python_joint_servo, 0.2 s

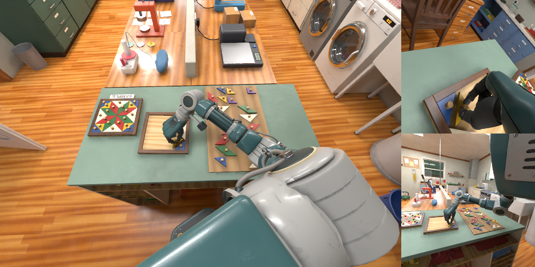R joints 16 28 -20 94 66 -84 -67, 454 -120 42, 0 -1 -100, 3 100 -1, 0, tips 16 36 125, 16 59 126, 7 44 68, -10 41 61, -22 41 55. Torso joints 851. Base. Head -32 60. Camera 110 -38 695, 42 -26 -87, -52 -85 0
arm.servo_j([0.277, 0.497, -0.357, 1.640, 1.149, -1.474, -1.169])
arm.gripper.move(0.000)
arm.move_thumb(0.016, 0.036, 0.125)
arm.move_index(0.016, 0.059, 0.126)
arm.move_middle(0.007, 0.044, 0.068)
arm.move_ring(-0.010, 0.041, 0.061)
arm.move_little(-0.022, 0.041, 0.055)
torso.move(0.851)
base.move(0.000, 0.000, 0.000)
head.move(-0.551, 1.052)

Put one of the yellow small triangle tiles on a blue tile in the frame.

arm.servo_j([0.265, 0.502, -0.354, 1.645, 1.150, -1.469, -1.174])
arm.move_thumb(0.016, 0.042, 0.123)
arm.move_index(0.017, 0.053, 0.124)
arm.move_ring(-0.010, 0.040, 0.061)
arm.move_little(-0.021, 0.041, 0.055)
